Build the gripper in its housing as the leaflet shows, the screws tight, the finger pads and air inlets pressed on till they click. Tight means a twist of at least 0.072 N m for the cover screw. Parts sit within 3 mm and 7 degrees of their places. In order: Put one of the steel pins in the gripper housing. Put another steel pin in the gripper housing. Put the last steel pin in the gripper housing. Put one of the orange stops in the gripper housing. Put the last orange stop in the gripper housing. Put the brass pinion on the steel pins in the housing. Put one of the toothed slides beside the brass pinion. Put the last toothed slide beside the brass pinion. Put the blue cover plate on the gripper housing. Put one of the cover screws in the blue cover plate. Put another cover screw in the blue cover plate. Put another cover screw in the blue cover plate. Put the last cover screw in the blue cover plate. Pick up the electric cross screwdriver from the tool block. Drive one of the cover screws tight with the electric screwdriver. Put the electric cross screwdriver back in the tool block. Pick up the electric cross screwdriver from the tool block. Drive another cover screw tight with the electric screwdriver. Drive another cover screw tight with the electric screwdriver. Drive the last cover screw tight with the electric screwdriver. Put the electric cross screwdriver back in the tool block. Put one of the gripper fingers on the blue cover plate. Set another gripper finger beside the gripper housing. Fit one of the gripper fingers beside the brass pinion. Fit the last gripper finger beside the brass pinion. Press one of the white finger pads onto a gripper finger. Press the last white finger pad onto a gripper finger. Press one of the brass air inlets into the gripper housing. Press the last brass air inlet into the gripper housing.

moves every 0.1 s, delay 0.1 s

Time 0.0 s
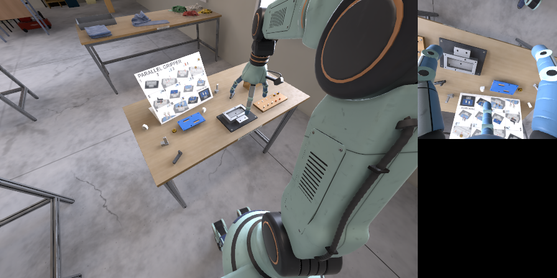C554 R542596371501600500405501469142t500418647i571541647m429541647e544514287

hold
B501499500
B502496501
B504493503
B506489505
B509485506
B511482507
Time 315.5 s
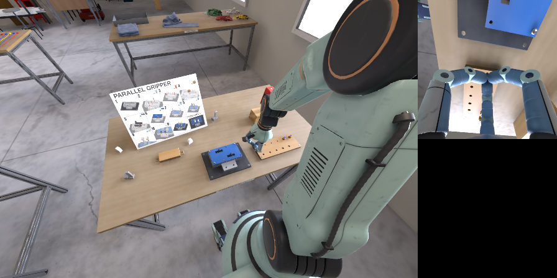C554 R551645340501600500507500600003t500491632i508505633m491505633e544513286

R468505485500508501500
R480508491499505501500
R492509497
R498506500
hold
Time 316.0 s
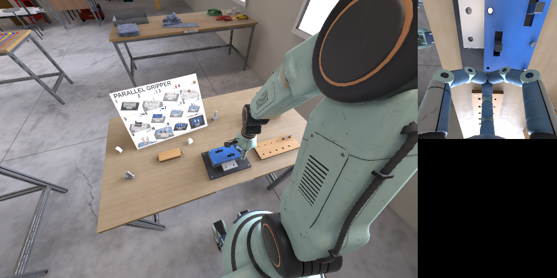C554 R539648335501600499517500599003t500491632i508505633m491505633e542513286

hold
hold
R500504501501500501500
R501508501
R501509500
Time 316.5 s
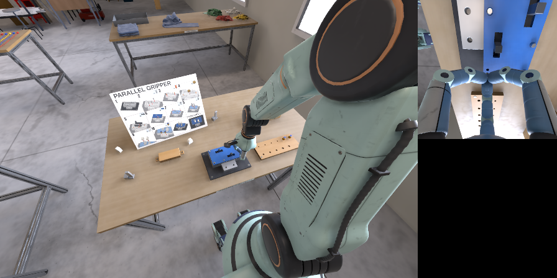C554 R539649335500600500517500599003t500491632i508505633m491505633e542514287

R500507500
R499506500
R500506500
hold
hold
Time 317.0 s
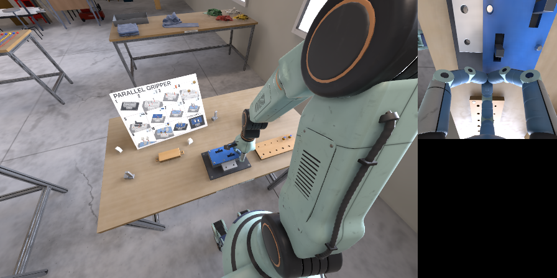C554 R539653335500600500517500599003t500491632i508505633m491505633e541515290

R500500500
hold
Rt500503498i497498498m503498498
Rt500501499i499499499m501499499
Rt500499500i501501500m499501500
Rt500496500i503502500m497502500
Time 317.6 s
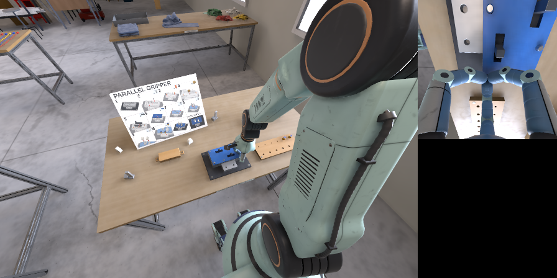C554 R539653335500600500517500599003t500490632i508505633m491505632e541515291

Rt500494500i505503500m495503500
Rt500493500i506503500m494503500
hold
hold
R500499500i501501500m499501500
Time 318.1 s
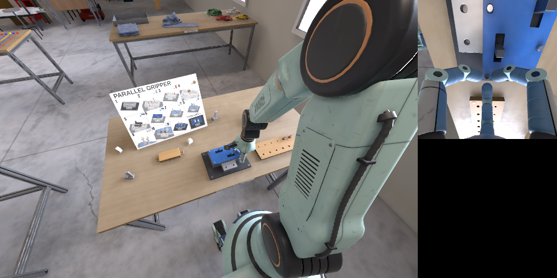C554 R539653335500600500517500599017t500483632i514508633m485508632e541515291

R500495500
R500490500
R500483500
R500479500
R500481500
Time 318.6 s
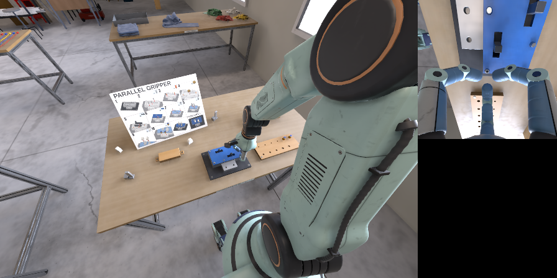C554 R539646335500600500517500599018t500483632i515509633m485508632e542513284

R500487500
R500494500
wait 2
R500500500m500500501
Rt500493506i507504506m493504506
Rt500477513i524514515m476514515
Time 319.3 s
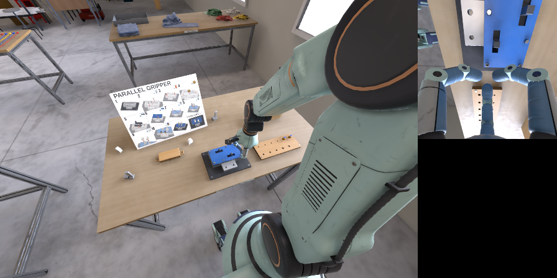C554 R539643335500600500517500599018t500482632i515509633m485509632e542511281

Rt500453516i541523516m460523516
Rt500445508i548527508m453527508
Rt500459501i536521500m464521500
Rt500478497
hold
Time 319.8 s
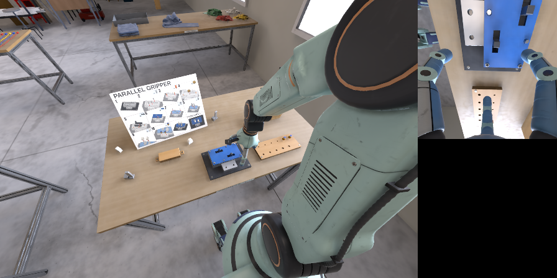C554 R539643335500600500517500599138t500422648i567538648m433538648e542511281

hold
R500493501500501500500t500505500i496497499m504498499
R501485503t500517500i490494500m510494500
R505475508500503500500t500514500m510494500
R509468515500507500500t500509499i491495499m510495499
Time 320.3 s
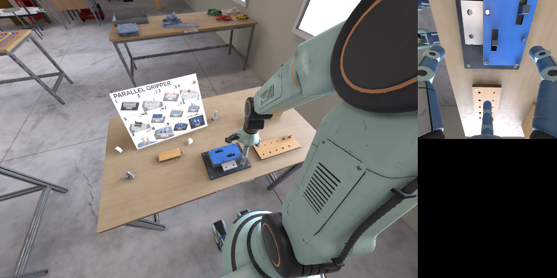C554 R539639335500600500518500598135t500424647i566538647m434538647e543511279

R513468522499509500500t500504499i491495499m509495499
R515470527499511500500t500503500i491495500m510495500
R516473530500512500500t500505500i489494500m511494500
R518475531500513500500t500506500i489494500m511493500
R519478532500514499500t500508500i490494500m510494500
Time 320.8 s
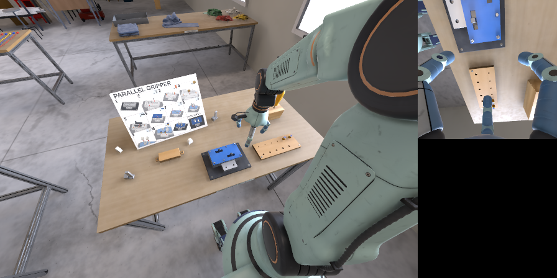C554 R548621349499600500537500593102t500437647i550529647m451529647e545510278

R519480534500514499500t500508500i490494500m510494500
R519481535500514500500t500508500i496497500m504497500
R519482535500514500500t500508500i496497500m504497500
R520484535501514500500t500509500i496498500m503498500
R520485535501515499500t500506500i499500500m501500500
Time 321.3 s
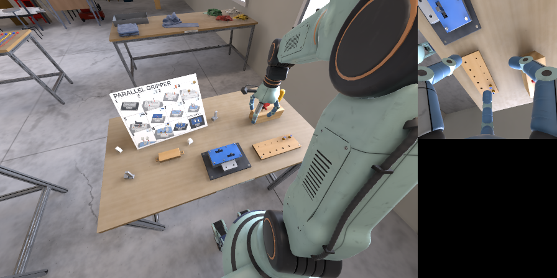C554 R559610368499600500561501579078t500449647i540523647m461522647e548515290

R520486535500515499500t500510499i485492497m515492497
R520486536500514500500t500504500i498499500m502499500
R520488536500515500500t500512498i485491497m515491497
R520489535501515500500t500500501i505503501m494503501
R520490535501514500500
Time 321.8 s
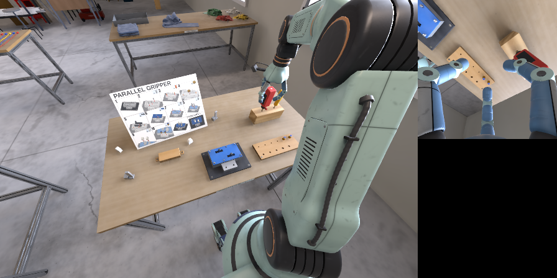C554 R570602388500600499581501558053t500462646i529517645m471516645e554525306

R520491535500514500500t500495501
R520493535500515499500
R518496533501513499500
R514500525501510500500
R509503515500506500500
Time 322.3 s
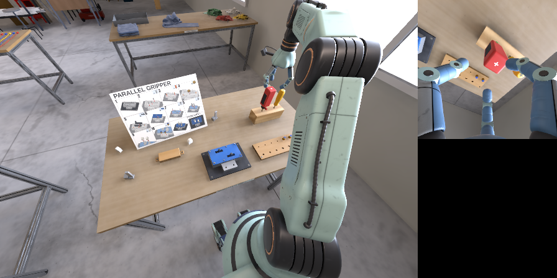C554 R581598406500600500593500535067t500458647i536521646m464521646e561542322

R504502507500503500500
hold
hold
R501506498501500499500
R502514496
